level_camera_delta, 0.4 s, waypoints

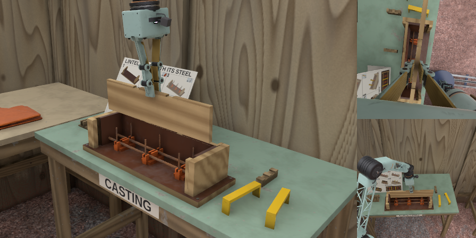R -73 326 1151, 10 99 -6, -68 2 -73, 14. Base. Camera 1462, 1 35 94, 100 -2 0

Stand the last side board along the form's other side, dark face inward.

R458524491499499503492 B500500500
